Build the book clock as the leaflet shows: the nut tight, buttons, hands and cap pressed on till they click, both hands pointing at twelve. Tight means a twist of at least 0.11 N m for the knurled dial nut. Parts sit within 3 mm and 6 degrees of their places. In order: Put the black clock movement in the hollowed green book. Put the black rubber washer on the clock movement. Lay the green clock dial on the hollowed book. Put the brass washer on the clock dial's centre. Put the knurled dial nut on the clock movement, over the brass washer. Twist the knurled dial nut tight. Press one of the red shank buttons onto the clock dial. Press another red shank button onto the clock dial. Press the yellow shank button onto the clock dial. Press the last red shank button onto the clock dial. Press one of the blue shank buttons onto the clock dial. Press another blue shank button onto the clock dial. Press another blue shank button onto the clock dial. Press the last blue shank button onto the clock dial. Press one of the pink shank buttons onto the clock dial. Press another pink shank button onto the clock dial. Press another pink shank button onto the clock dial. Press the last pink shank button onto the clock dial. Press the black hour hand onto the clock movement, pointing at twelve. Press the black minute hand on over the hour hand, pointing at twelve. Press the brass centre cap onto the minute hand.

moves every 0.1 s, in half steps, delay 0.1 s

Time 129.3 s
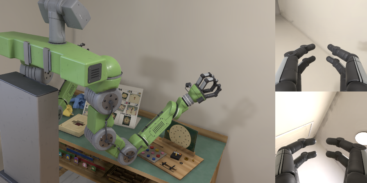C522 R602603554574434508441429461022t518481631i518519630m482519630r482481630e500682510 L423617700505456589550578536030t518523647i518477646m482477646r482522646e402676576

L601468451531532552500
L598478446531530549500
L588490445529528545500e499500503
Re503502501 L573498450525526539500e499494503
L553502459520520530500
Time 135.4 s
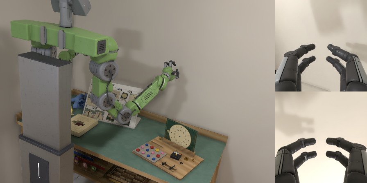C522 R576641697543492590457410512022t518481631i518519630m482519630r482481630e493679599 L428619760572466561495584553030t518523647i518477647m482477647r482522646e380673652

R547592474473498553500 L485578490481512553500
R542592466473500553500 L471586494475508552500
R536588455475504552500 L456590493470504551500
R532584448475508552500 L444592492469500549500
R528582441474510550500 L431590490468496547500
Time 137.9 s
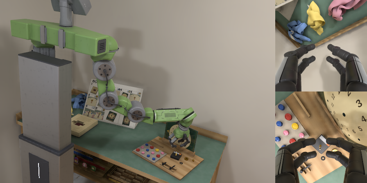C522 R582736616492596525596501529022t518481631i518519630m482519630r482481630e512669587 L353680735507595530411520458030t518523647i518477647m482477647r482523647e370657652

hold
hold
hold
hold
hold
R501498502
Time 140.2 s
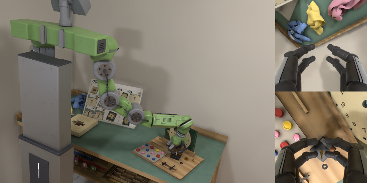C522 R581748617492597525596500529012t518487631i518515630m482515630r482485630e511672587 L353680735507595530411520458030t518523647i518477647m482477647r482523647e370657652

Ri500495500m500495500r500505500
Rt500503500i500495500m500495500r500505500 L499500498
Rt500503500i500495500m500495500r500505500
Rt500504500i500495500m500500499r500500499
Rt500504500i500495500m500500499r500499500
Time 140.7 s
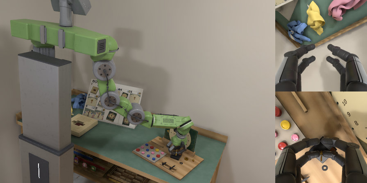C522 R581749617492597525596500529000t518491631i518507631m482510631r482490631e511673587 L353681735507595530411520458030t518523647i518477647m482477647r482523647e370657652

Rt500504500
Rt500502498i500496497m500495497r500505497
R499492498t500507493i500487490m500486491r500515491
R497484499500498500500t500513489i500479483m500478485r500523484
R488472507500494500500t500515488i500477480m500475481r500525481
R472464519500486500500i500477482
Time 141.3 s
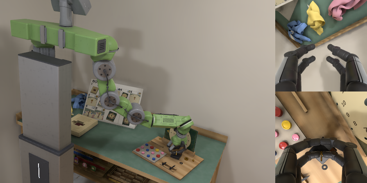C522 R580747617492597525595500530000t518494629i518504629m482509629r482491630e510672587 L353681735507595530411520458030t518523647i518477647m482477647r482523647e370657652

R448464533500470500500
R423470550500456500500
R402476563500446500500
R389480568501438502500
R382484568499434503500
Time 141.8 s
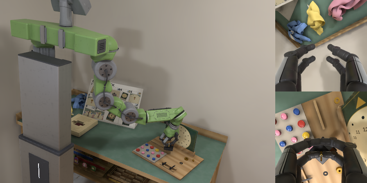C522 R562739629485597520579499561000t518494629i518504629m482509630r482491630e497674590 L353681735507595530411520458030t518523647i518477647m482477647r482523647e370657652

R383486565499432503500e451512515 L499498498
R382488563501432502500
R381490559501432502500
R381490554499432503500
R382490552500432504500
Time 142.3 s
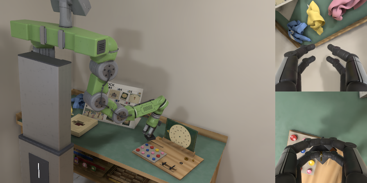C522 R531736645477597507530500595000t518494629i518504629m482509630r482491630e484676593 L353680736507595530411520458030t518523647i518477647m482477647r482523647e370657653

R382492549500432504500
R381494547499432503500
R383494546501434502500
R381496543501434502500
R382496540499432503500
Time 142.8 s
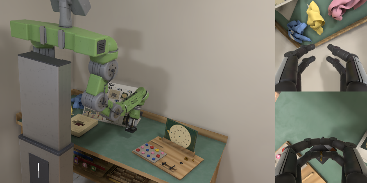C522 R500734658476597492470501595000t518494629i518504629m482509630r482491630e476675596 L353681736507595530411520458030t518523647i518477647m482477647r482523647e370657653

R382496540499432503500e478502529
R383498537502434503500e476504533
R383498534502434503500
R382498533499434503500
R381500531499434503500
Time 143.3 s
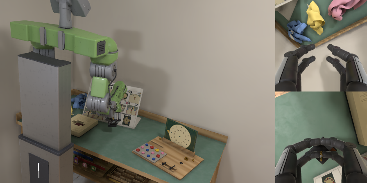C522 R473733667484597480424501565000t518494629i518504629m482509630r482491630e471675603 L353681736507595530411520458030t518523647i518477647m482477647r482523647e370658653

R380502529501434502500
R379502528501434502500
R380506525501434502500
R383508523501436502500
R396510520501442502500
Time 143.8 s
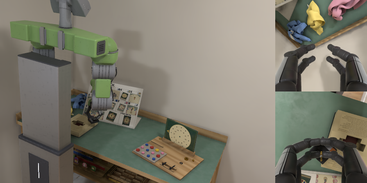C522 R438735675500596473400501504000t518494629i518504629m482509630r482491630e456673618 L352681736507595530411520458030t518523647i518477647m482477647r482523647e370658653

R410512516501450502500
R432518510502462503500
R453520507504474502500
R478512502503488501500
hold
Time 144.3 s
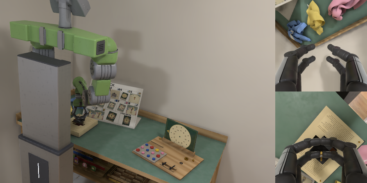C522 R420739679509596475405500469000t518494629i518504629m482509630r482491630e446671625 L352681736507595530411520458030t518523647i518477647m482477647r482523647e370658653

R501498497501500502500
hold
R501500497
R502506496500498500500
R502512496500496500500
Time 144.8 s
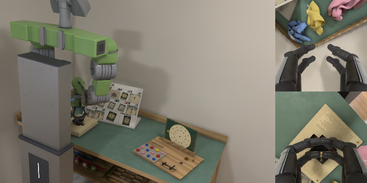C522 R420740679508596475405500468000t518494629i518504629m482509630r482491630e446671624 L353681736507595530411520458030t518523647i518477647m482477647r482523647e370658653

R502514496502496499500
R502514496
R501514497
R501516497
R501518497
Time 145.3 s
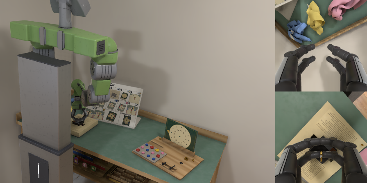C522 R420744679509597476406501466000t518494629i518504629m482509630r482491630e446672624 L353680736507595530411520458030t518523647i518477647m482477647r482523647e370658653

R500514500
R502510499
R501506497
R501502497
R501502497500500500500
